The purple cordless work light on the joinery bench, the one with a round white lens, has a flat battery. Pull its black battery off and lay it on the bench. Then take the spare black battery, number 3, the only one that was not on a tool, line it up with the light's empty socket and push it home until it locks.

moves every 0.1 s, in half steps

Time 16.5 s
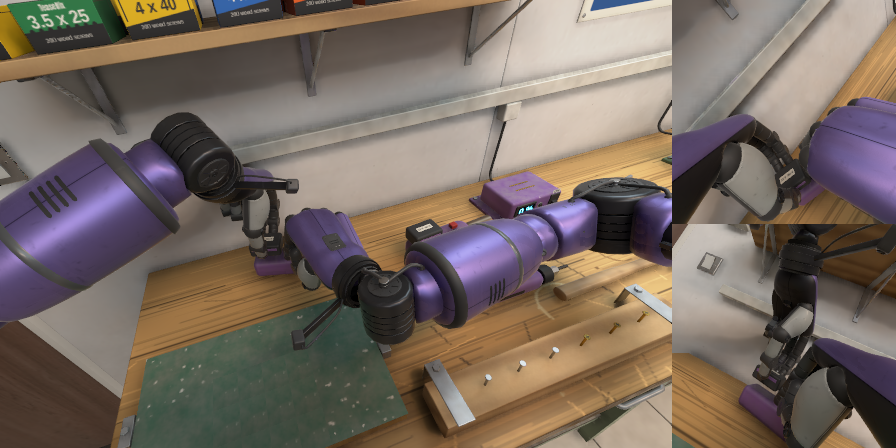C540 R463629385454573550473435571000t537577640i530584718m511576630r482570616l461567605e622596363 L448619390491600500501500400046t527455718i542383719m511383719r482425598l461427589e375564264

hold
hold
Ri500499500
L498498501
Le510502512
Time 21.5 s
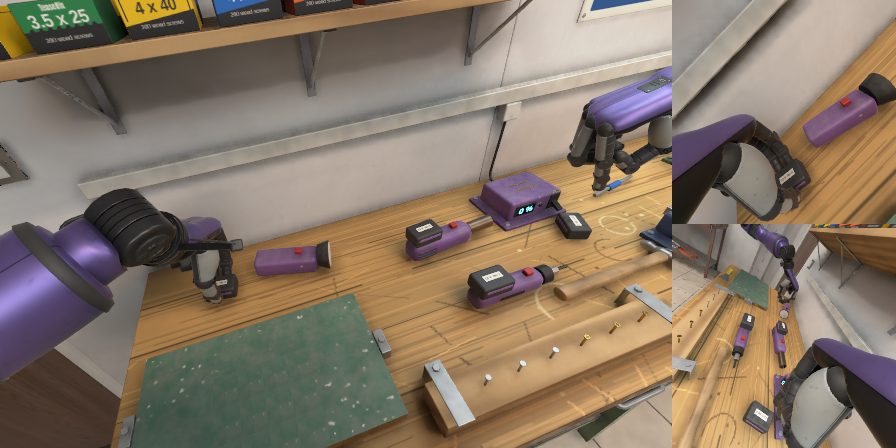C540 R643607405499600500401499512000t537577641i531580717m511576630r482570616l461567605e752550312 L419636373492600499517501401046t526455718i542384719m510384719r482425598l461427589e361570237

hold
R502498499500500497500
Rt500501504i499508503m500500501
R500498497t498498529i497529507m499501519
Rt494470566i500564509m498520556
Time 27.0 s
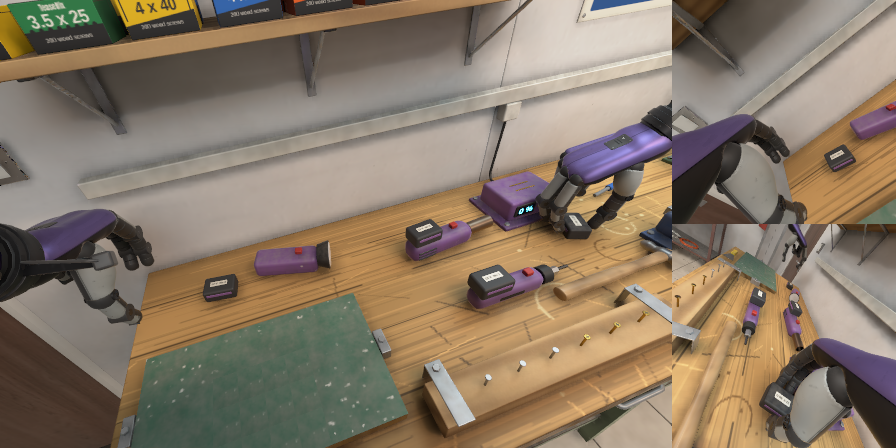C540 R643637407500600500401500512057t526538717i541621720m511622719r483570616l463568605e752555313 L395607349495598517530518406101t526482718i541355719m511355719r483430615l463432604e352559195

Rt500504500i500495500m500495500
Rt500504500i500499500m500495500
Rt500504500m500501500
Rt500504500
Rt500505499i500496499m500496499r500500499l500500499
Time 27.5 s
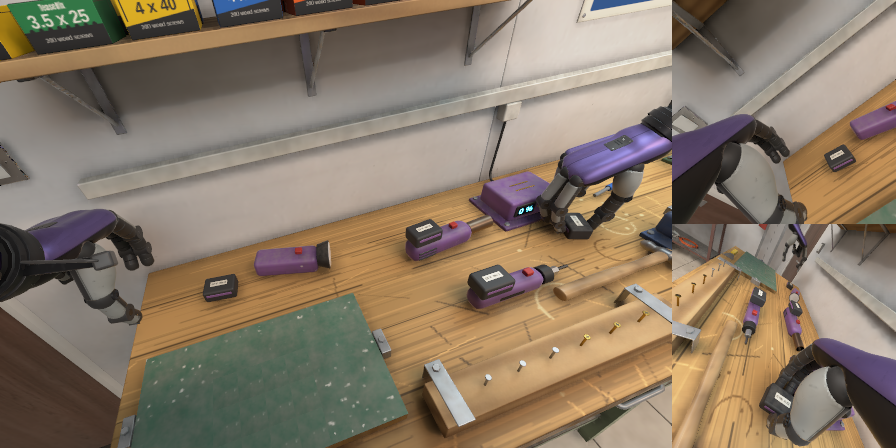C540 R643637407500600500401500512051t527543718i541620720m511620719r483570616l463568604e752555313 L395607349495598517530517406101t526482718i541355719m511355719r483430615l463432604e352559195

R502494499t501517496i499489498m500489497r500501496l500501496
R500482497t502529492i498484496m499483495r500500495l501501495
R499464498t503533491i498483496m499484494r500500495l502501495
R489442496500502500500t503534491i498483496m499483495r500500495l502501496e481486531 L502496496
R473430496500506500500m499483494r500501495l501501496e478482533
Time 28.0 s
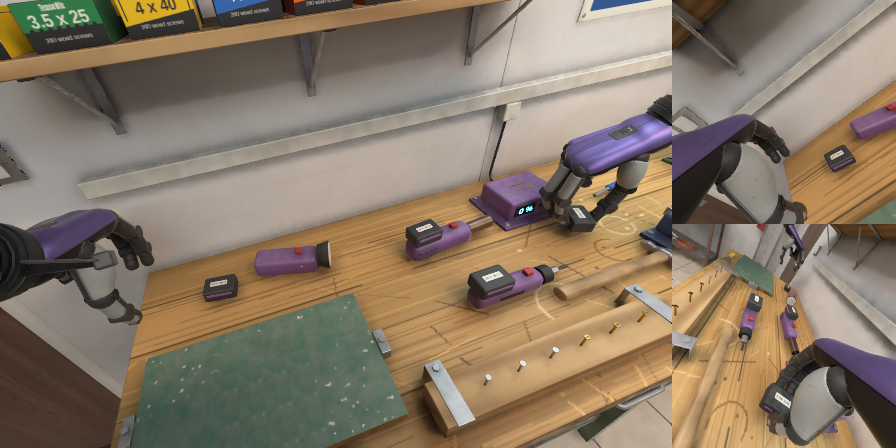C540 R642629407500600500401500514046t527545717i541616719m511617719r483571608l463570598e752554312 L395607349495598517530517406101t526482718i541355719m511355719r483430615l463432604e352559195

R440440493500512500500r500501495l500501496e472484544
R411458490500516500500r500501495l500501496e461486556
R396470487500520497500r500501495l500501496e456488563
R392468488502522499500r499501495l500501496e452486568
R390468487503520503500e447480565
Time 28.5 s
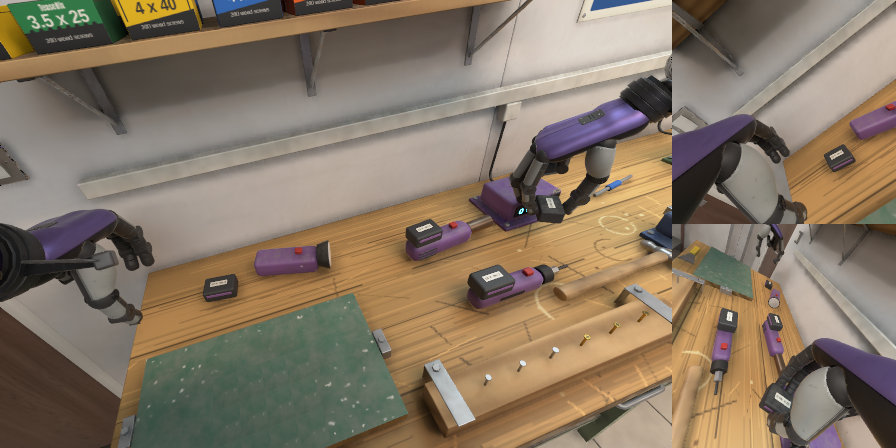C540 R618619405502600499405502532046t527545717i541616719m511617719r483572601l462572591e746550321 L395607349495598516530517406101t526482718i541355719m511355719r483430615l463432604e352559195

R392468488504520505500r499502497l500501497
R393468487503520503500
R392470485503520503500
R392468485505520503500t502533491r500503499l500501499e430476569
R393468487505520503500e421470568
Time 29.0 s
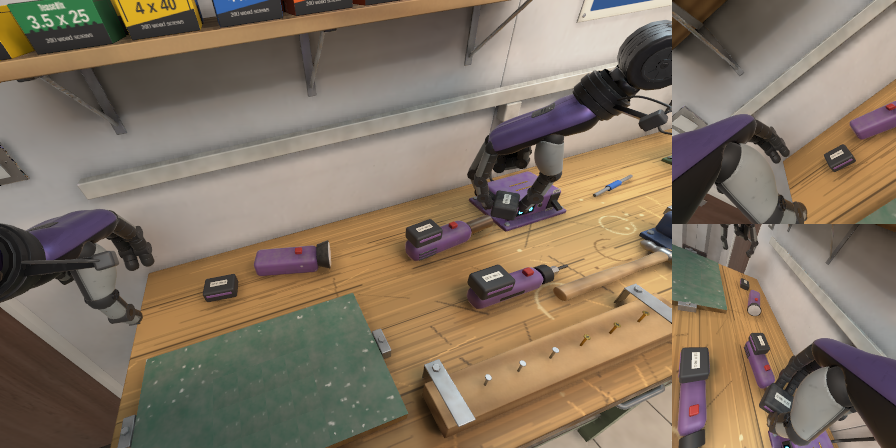C540 R590612403502600499414502550046t526545717i541616719m511617719r482575598l461573589e732543336 L395607350495598517530518406101t526482718i541355719m511355719r483430615l463432604e352559195

R392468485504518505500e414468569 Le502508527
R394474484501518502500e407472569
R390466490503520503500e400468567
R394474484504520502500e393474565
R390480487505520503500e389478560
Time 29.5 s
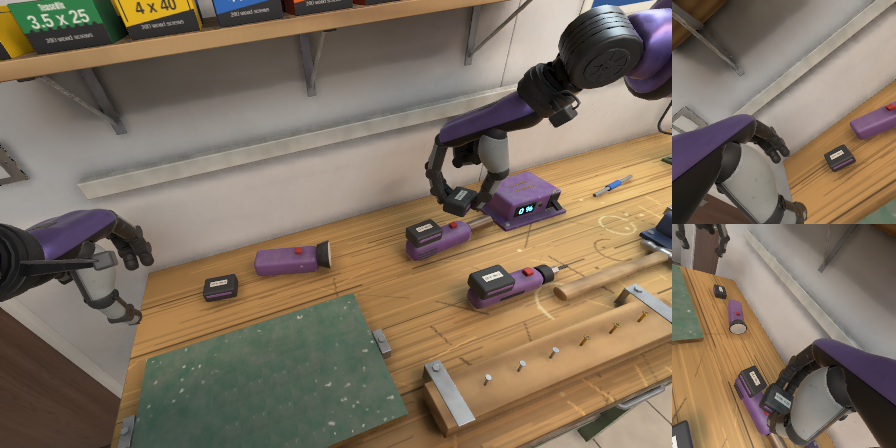C540 R561605400501600499425502566046t526545717i541616719m511617719r483576598l461573589e710533351 L395607349495598517530518406101t526482718i541355719m511355719r483430615l463432604e352559195

R390482490504520502500e381474557
R390486487504520502500e374476552
R389490485504520502500e372480546
R390496487504522502500
R392498488504522502500
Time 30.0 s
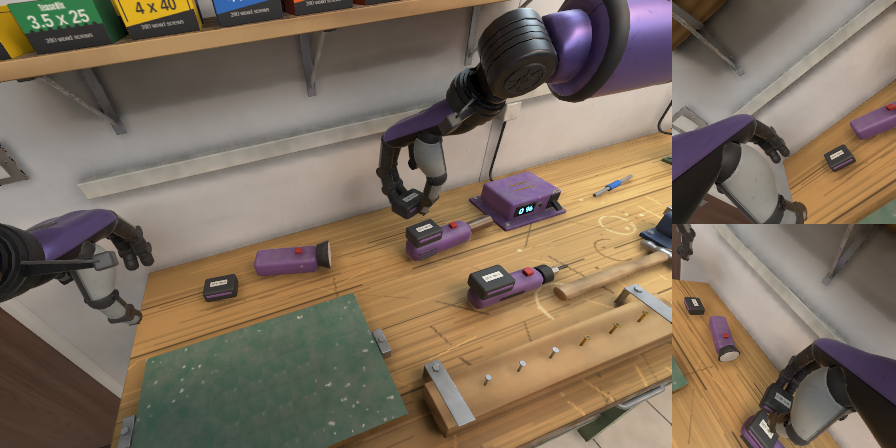C540 R532603398501600499441502581046t526545717i541616719m511617719r483576598l461573589e679524363 L395607349494598517530518406101t526482718i541355719m511355719r483430615l463432604e352559195

R390504487504520502500e362496528
R390508487503520500500e359496521
R390510487504522502500e357504515
R390512487504522502500e359510508
R393514487504520502500e361516501
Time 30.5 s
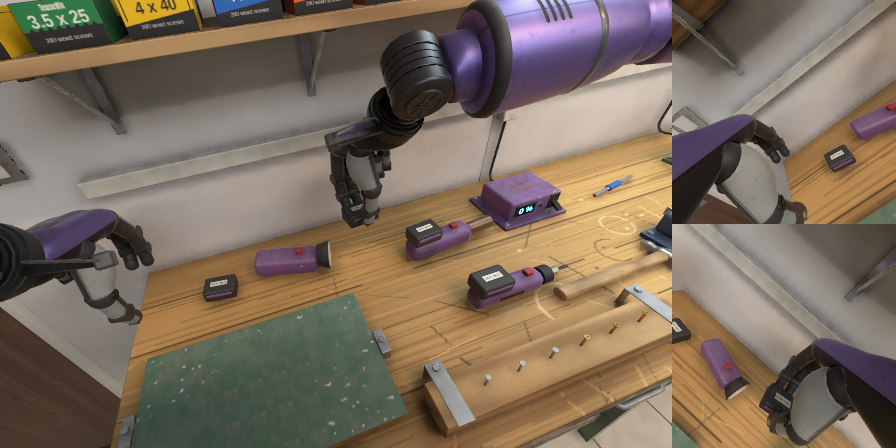C540 R503606396501600498459503591046t526545717i541616719m511617719r483576598l461573589e644521367 L395607349494598517530518406101t526482718i542355719m511355719r483430615l463432604e352559195

R393514487504520502500e361516493
R392512488505522503500e361522485
R390512487507522502500e359524477
R392512485507522502500e361530470
R393512487505522503500
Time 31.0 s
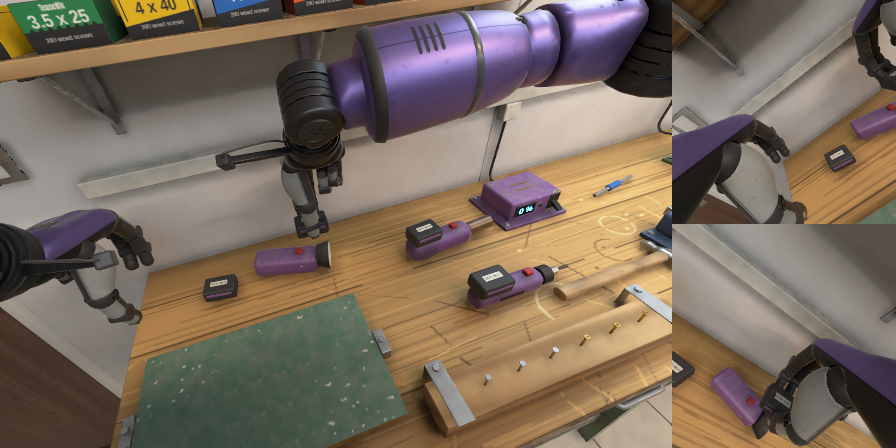C540 R474609393502600498479503598046t526545717i541616719m511617719r483576598l461573589e607522361 L395607349494598517530518406101t526482718i541355719m511355719r483430615l463432604e352559195

R393512487505520503500e366572463
R393514490507520505500e365598459
R400518489508520504500e374580445
R413522489508518504500
R447526489
